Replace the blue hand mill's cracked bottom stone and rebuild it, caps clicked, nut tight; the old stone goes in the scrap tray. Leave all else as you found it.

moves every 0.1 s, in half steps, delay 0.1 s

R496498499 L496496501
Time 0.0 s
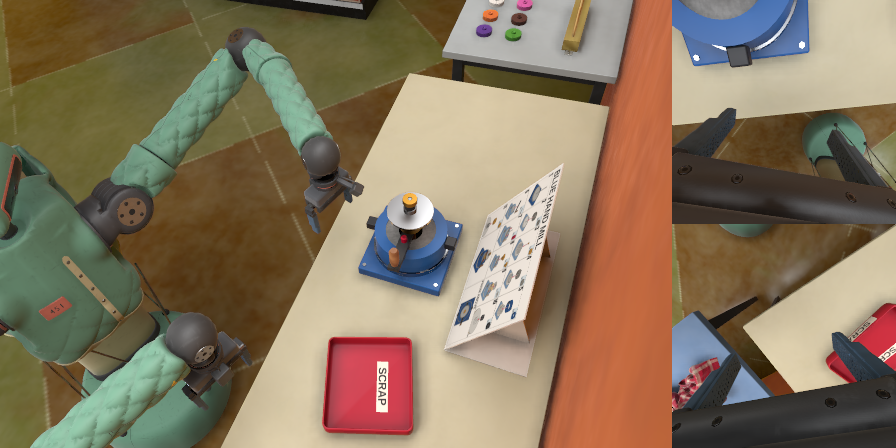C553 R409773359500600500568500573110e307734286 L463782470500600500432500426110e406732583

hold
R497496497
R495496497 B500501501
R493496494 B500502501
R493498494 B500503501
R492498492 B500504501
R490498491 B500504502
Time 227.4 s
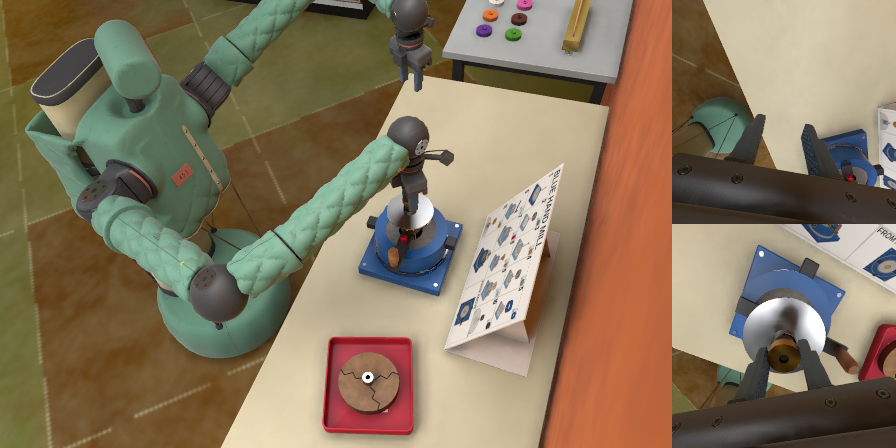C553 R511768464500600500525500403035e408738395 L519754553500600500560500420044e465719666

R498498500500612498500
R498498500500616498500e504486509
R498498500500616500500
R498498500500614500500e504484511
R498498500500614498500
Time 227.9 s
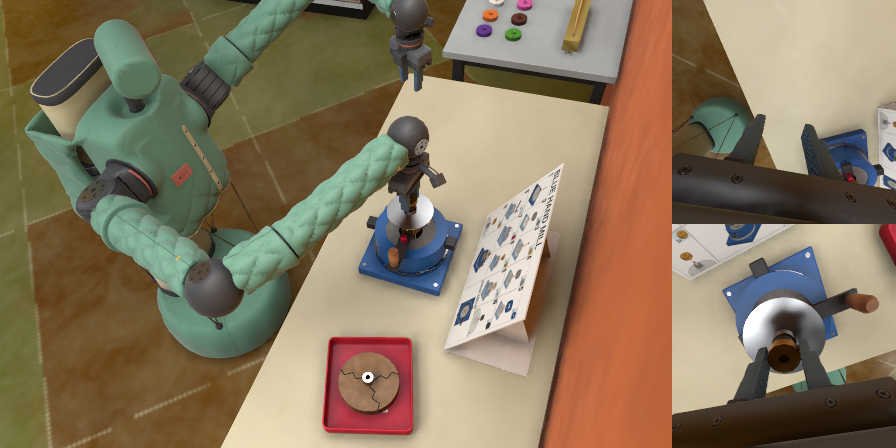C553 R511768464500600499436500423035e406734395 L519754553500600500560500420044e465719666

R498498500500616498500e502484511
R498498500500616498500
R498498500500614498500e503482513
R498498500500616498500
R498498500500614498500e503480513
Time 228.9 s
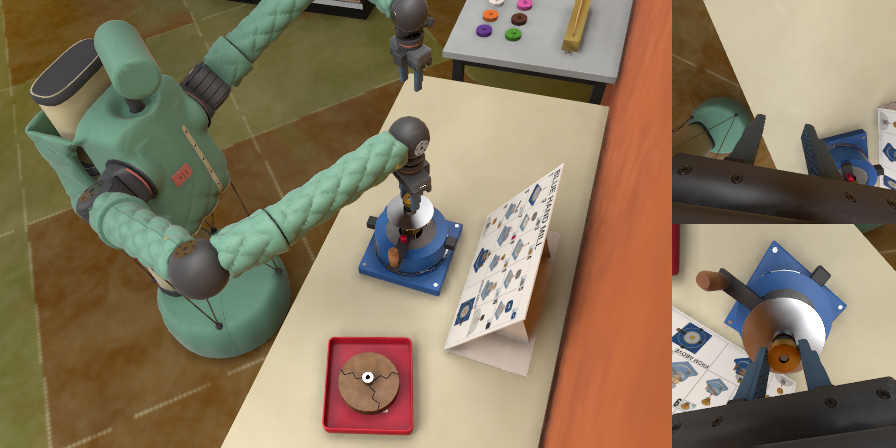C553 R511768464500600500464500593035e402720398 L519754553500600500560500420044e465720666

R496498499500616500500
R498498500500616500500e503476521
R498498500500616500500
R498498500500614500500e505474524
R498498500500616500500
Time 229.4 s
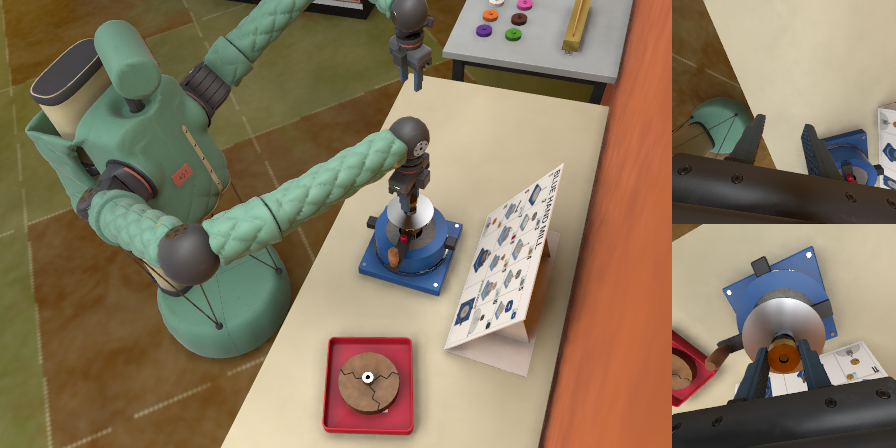C553 R511768464500600500562500578035e400711402 L519754553500600500560500420044e465720666

R496498499500616500500e504470528
R496498499500618500500
R498498500500616500500e503468531
R498498500498606500511
R498498500498568500500
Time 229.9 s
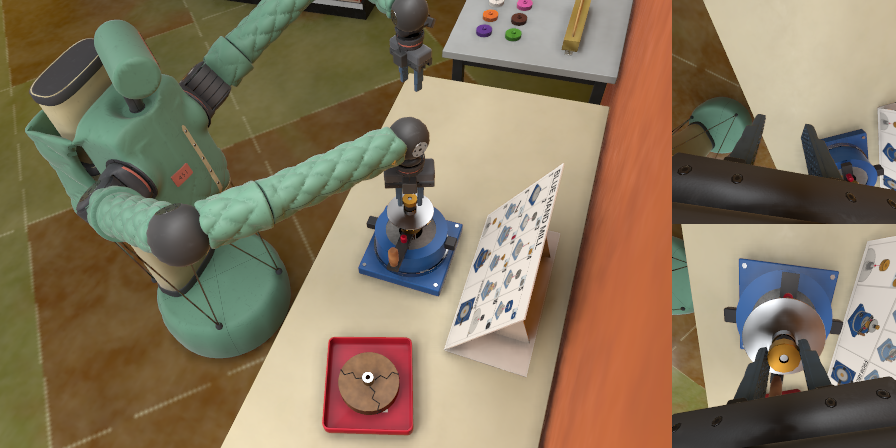C553 R511768464500600501599500484035e397701407 L519754553500600500560500420044e465719666

hold
hold
R496494499500492500500
R494494499500454500500e517524496
R496496499500412500500
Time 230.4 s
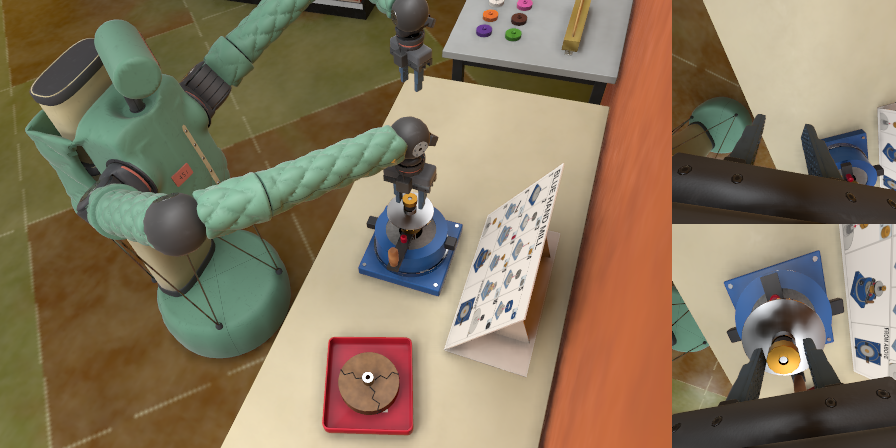C553 R511768464500600500590500457046e397699409 L519754553500600500560500420044e465719666

R497498497500388500500e525550481
R499498498500386500500
R498498500500386500500e524548487
R496498499500384500500
R496496499500388500500e523544491
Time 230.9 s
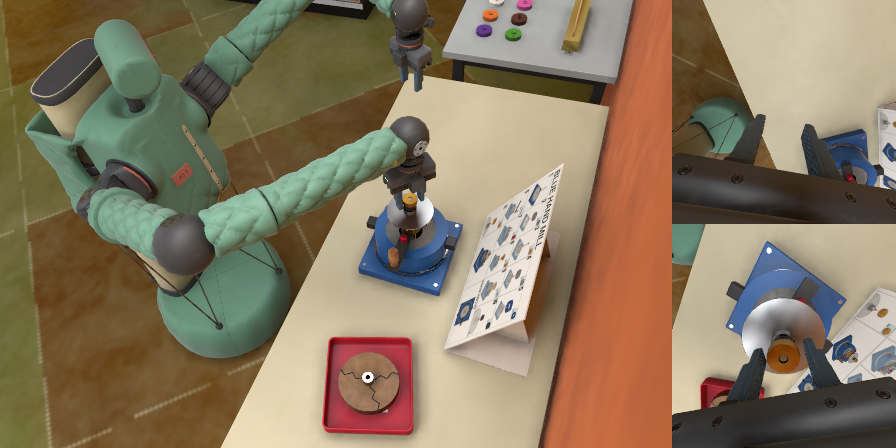C553 R511769464500600500583500556046e399710402 L519754553500600500560500420044e465719666

R496498499500386500500
R496496499500386500500e524542495
R498498500500382500500
R498496500500382500500e523538499
R498500500500386500500
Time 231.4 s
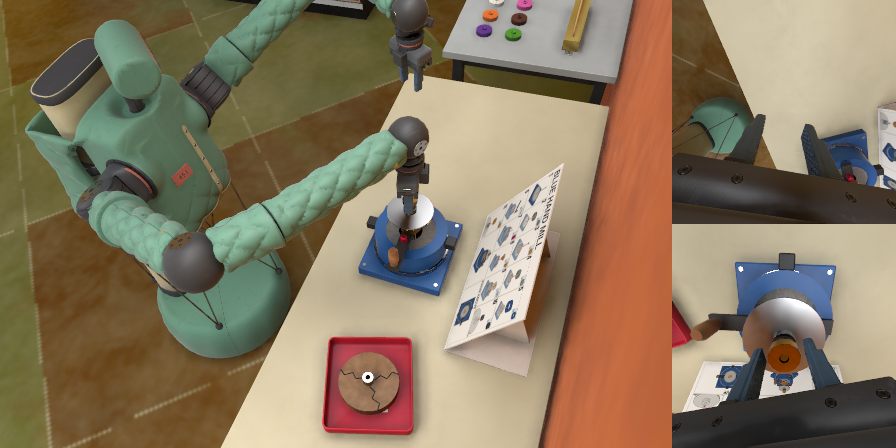C553 R511768464500600500504500600046e401717399 L519754553500600500560500420044e465719666

R496496499498386500500e520536501
R496498499498386500500
R496496499500384500500e520536501
R499500498500386502500
R498496500500384500500e519530505
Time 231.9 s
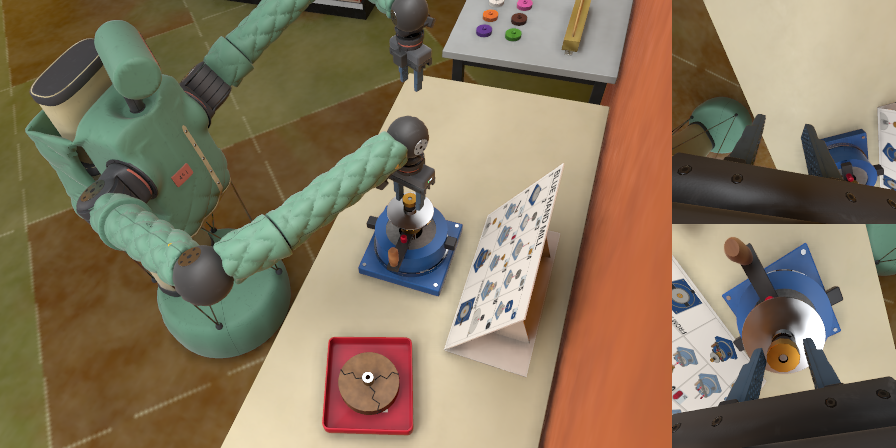C553 R511768464500600500410500544046e404727396 L519754553500600500560500420044e465719666

R498498500500386500500
R496496499500384500500e516530502
R496498499500384500500
R496498499500388500500e516528504
R496498499500384500500
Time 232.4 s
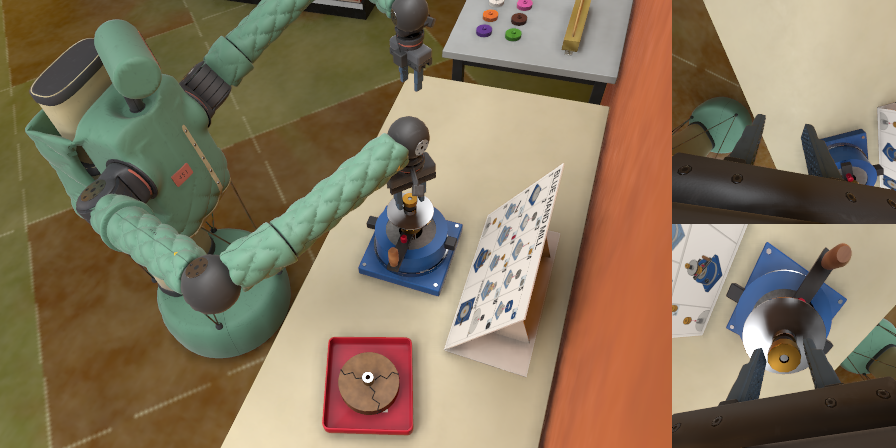C553 R511768464500600500411500454046e406732395 L519754553500600500560500420044e465719666

R498496500500386500500e515528506
R498498500500386500500
R498496500500384500500e517524508
R496498499500392500500
R496496499500430498500
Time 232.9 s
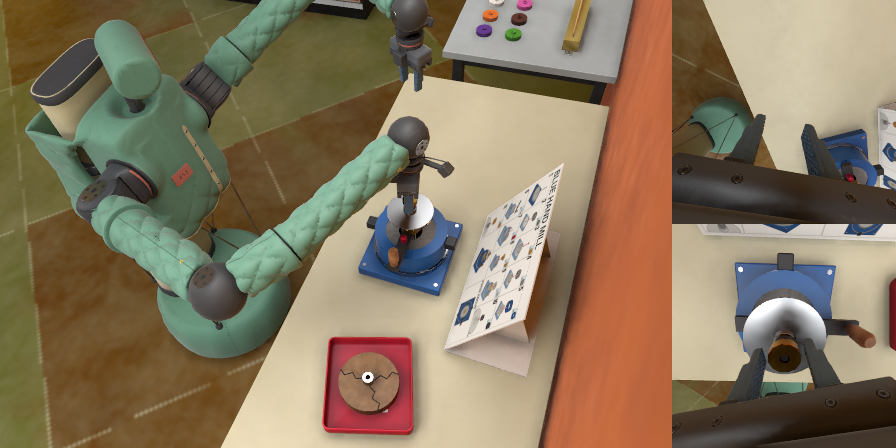C553 R511768464500600500496500400046e407737395 L519754553500600500560500420044e465719666

hold
R498496500500496500500
R498498500
hold
R496498499500502500476
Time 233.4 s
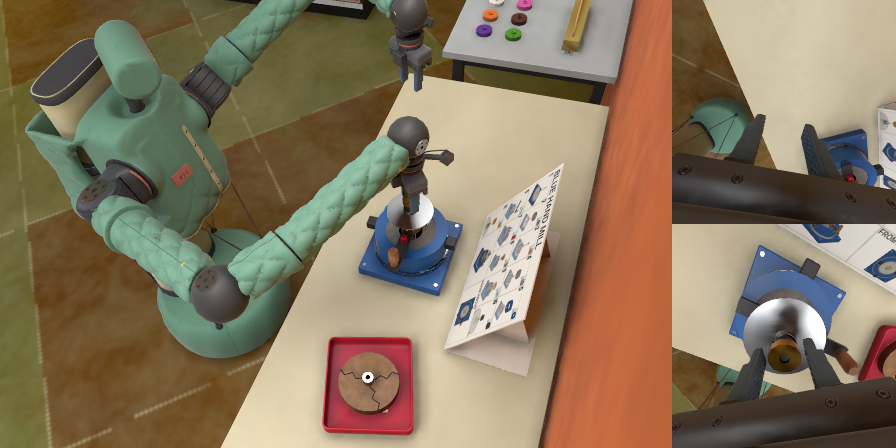C553 R511768464500600500527500404046e408739395 L519754553500600500560500420044e465719666

hold
hold
hold
R496496499500506500500
R496496499500546500500e504496507
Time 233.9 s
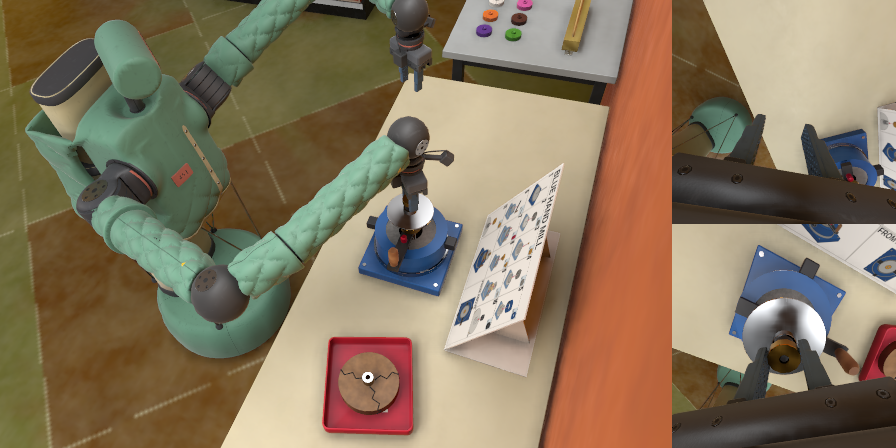C553 R511768464500600500526500403035e408739395 L519754553500600500560500420044e465719666

R496496499500588498500
R496496499500612498500e504486509
R496496499500614500500
R496496499500616500500e504484511
R496496501500616500500
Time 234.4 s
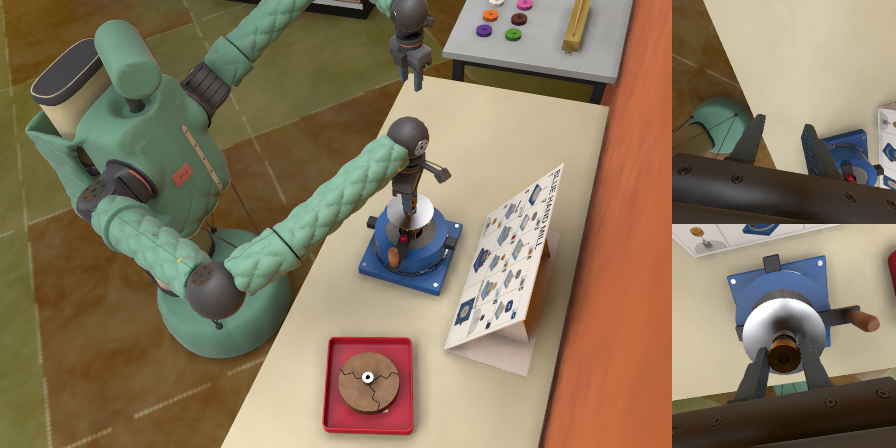C553 R511768464500600500455500411035e407735395 L519754553500600500560500420044e465719666

R496496501500618500500e502482511
R496496501500616498500
R496496501500614498500e502482511
R498496500500614498500
R498496501500616498500e503482513
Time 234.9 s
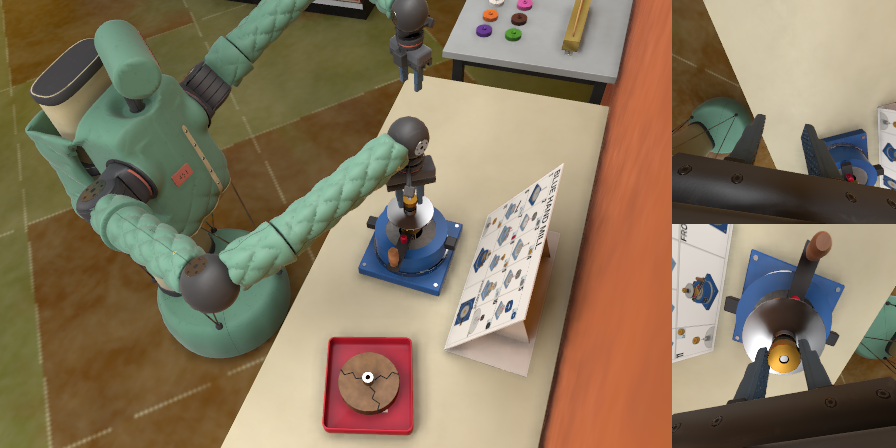C553 R511769464500600499400500494035e405729396 L519754553500600500560500420044e465719666

R498496500500616498500e503480513
R498496500500618498500
R498496500500616498500e503480515
R498496500500614498500
R498496500500616498500e502476517
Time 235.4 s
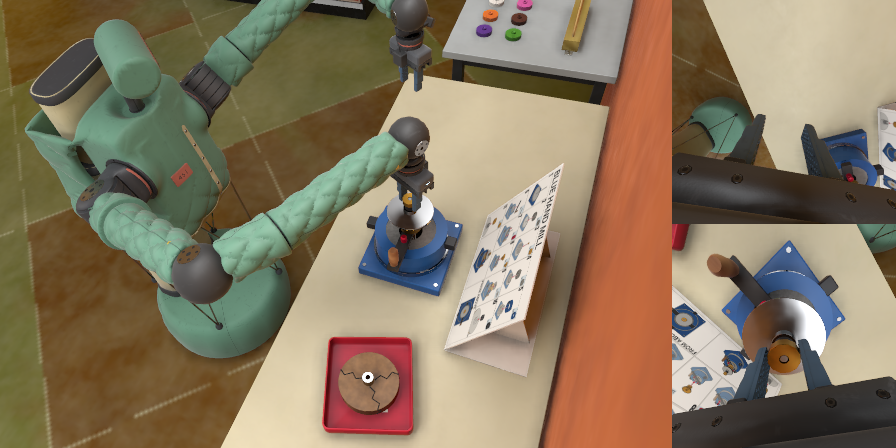C553 R511769464499600500446500584035e403722398 L519754553500600500560500420044e465719666

R498496500500618498500
R498496500499614498500e504476519
R498496500500614500500e503474521
R498496500500610500500
R498496500500586500500
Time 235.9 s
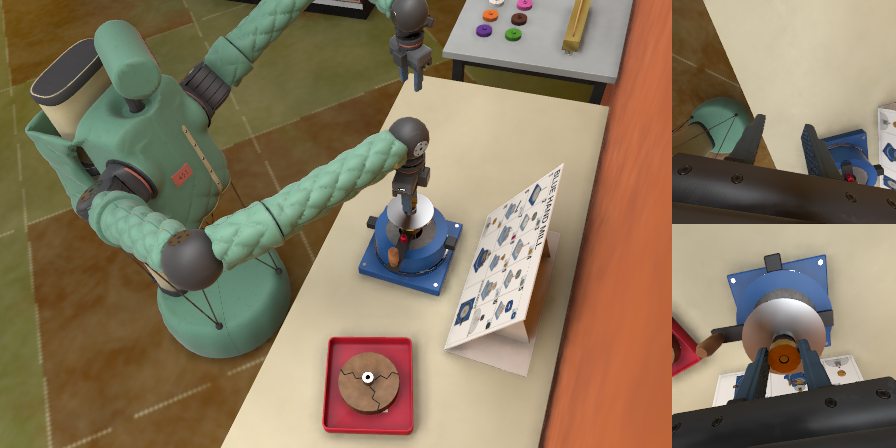C553 R511769464500600500545500589035e401714400 L519754553500600500560500420044e465719666

R496498499500466500500e516518504
hold
hold
hold
hold
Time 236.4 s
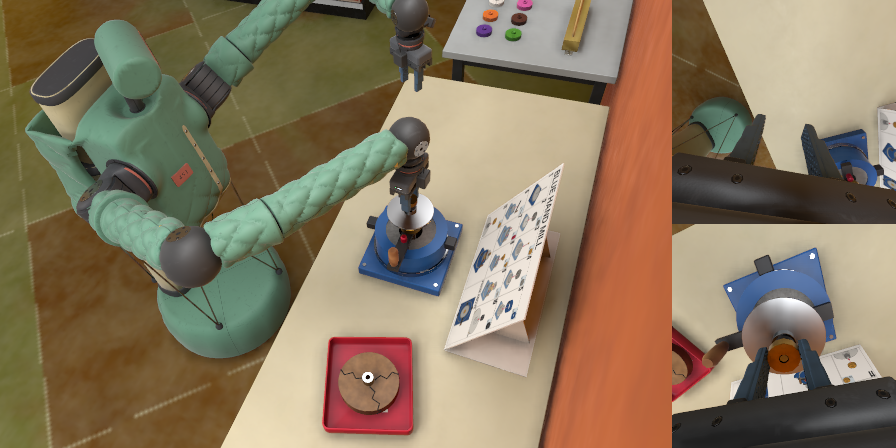C553 R511769464500600500549500587035e400713401 L519754553500600500560500420044e465719666

R496498499500518500500
R496498499500538500500
R496498499500544500500
R496498499500538500500e509496513
R496498499500524500500
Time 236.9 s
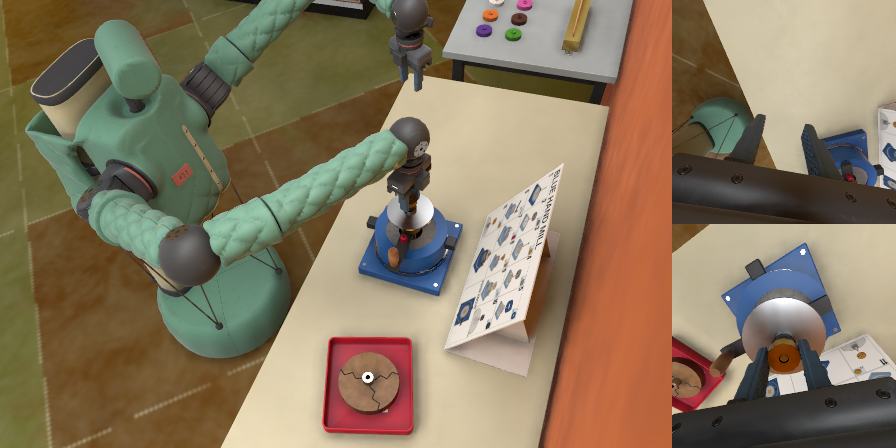C553 R511769464500600500565500576035e400712401 L519754553500600500560500420044e465719666

hold
hold
hold
R496498499500504500517
hold
R496498499500502500500
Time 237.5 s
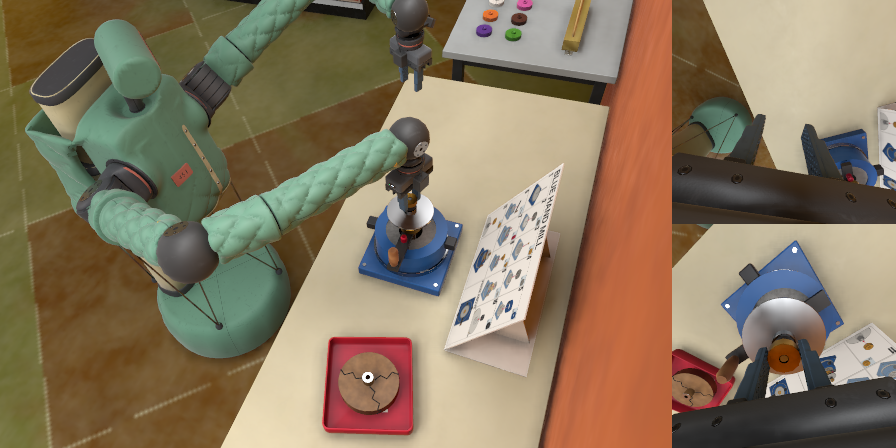C553 R511769464500600500572500569038e400711402 L519754553500600500560500420044e465719666

hold
R498494500
R498486500
R496474499
R495458497
R492446492
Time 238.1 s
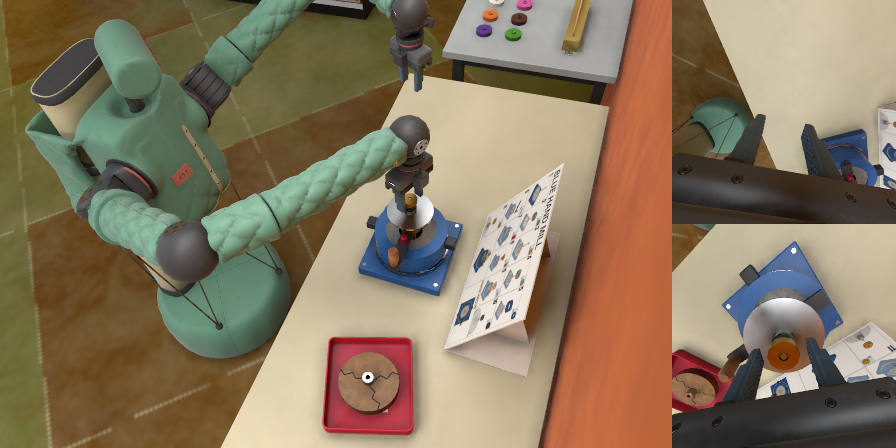C553 R511767464500600500573500569052e400710402 L519754553500600500560500420044e465719666

R483448475e492490500
R470458454e477492484
R456468434e463500465
R446476417e454508452
R443482410e449512447
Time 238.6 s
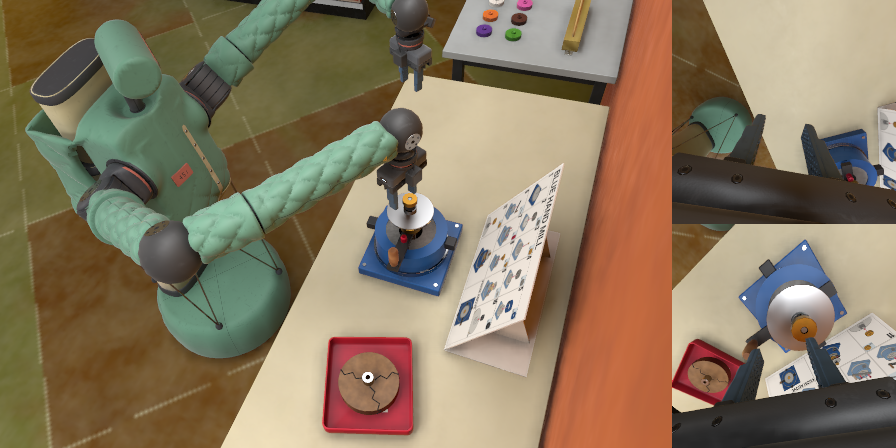C553 R505755456500600500573500569052e392706398 L519754553500600500560500420044e465719666

R443486410e447514448
R441488410e444514450
R441490410e444518452
R442490408e443520454
R440490406e443522456
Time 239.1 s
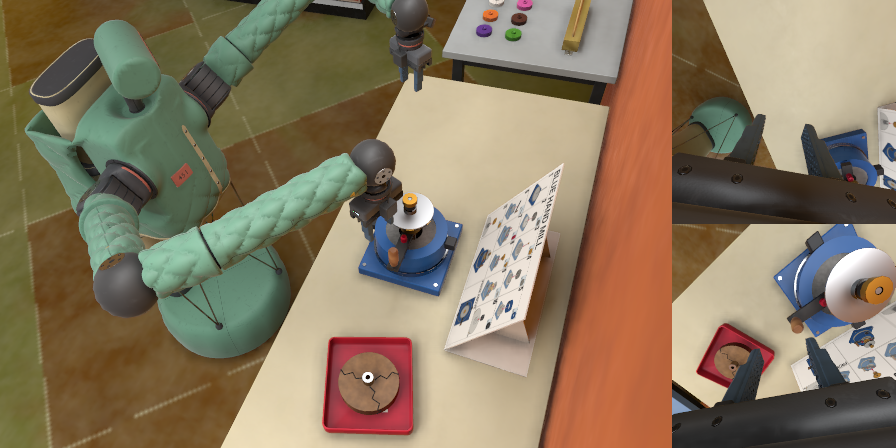C553 R491753433500600500573500569052e374708383 L519754553500600500560500420044e465720666

R441490410e446522460
R443488412e447522463
R449488420e454520469
R455488430e462516477
R466490451
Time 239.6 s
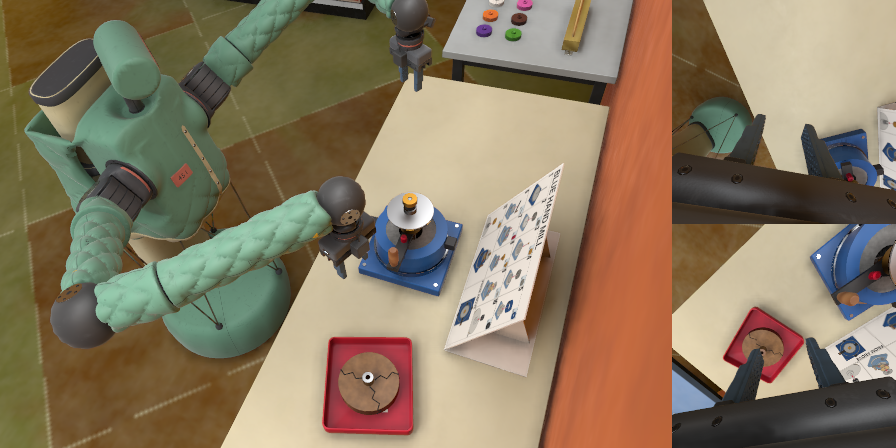C553 R476750409500600500573500568052e356712372 L519754553500600500560500420044e465720666

R478490470
hold
R497496497
hold
hold
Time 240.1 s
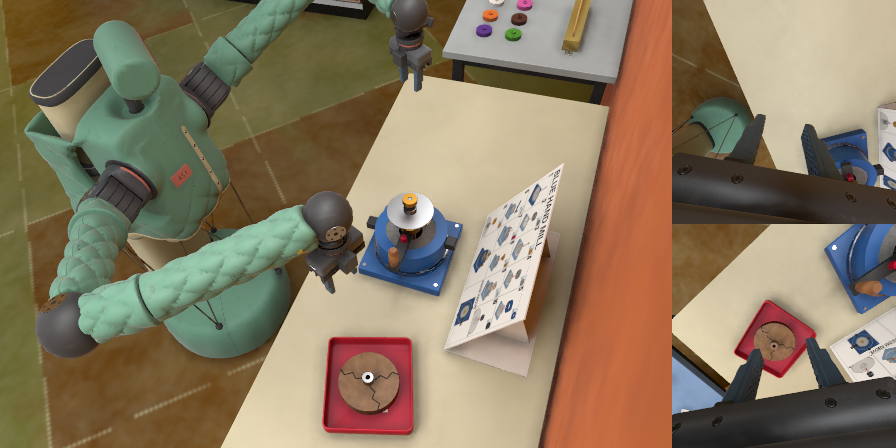C553 R471749402500600500573500569052e350714369 L519754553500600500560500420044e465720666

hold
hold
hold
R498498501
hold
R498498501
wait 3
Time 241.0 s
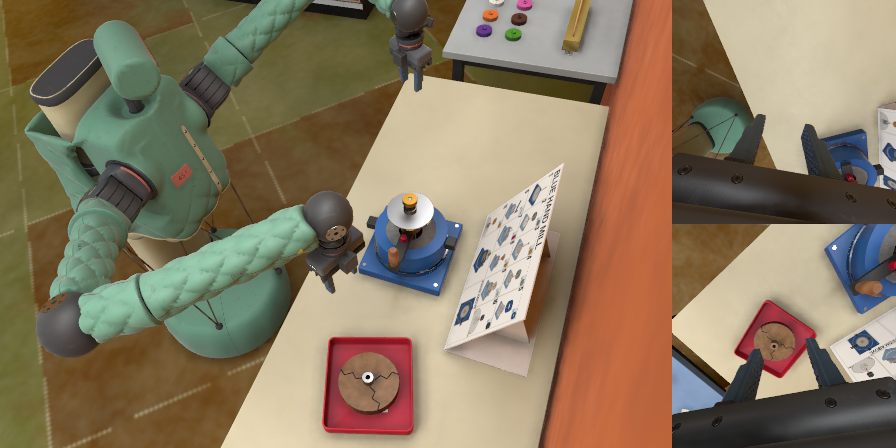C553 R471749402500600500573500569052e350714369 L519754553500600500560500420044e465720666

hold
hold
hold
hold
hold
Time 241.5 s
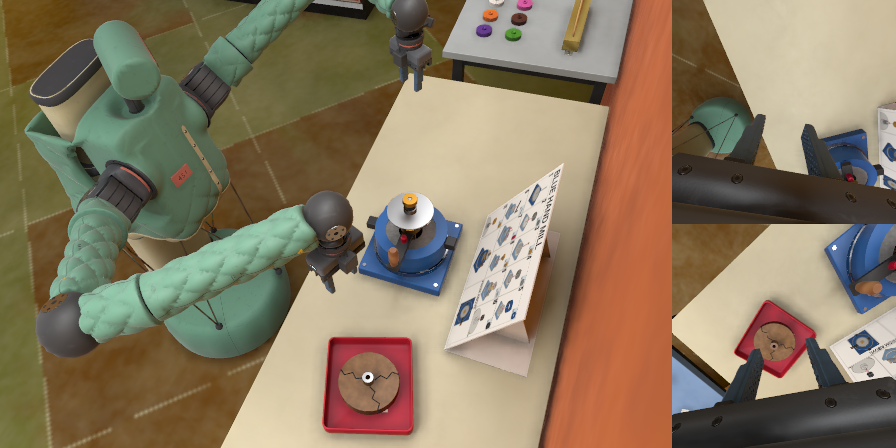C553 R471749402500600500573500569052e350714369 L519754553500600500560500420044e465720666

done
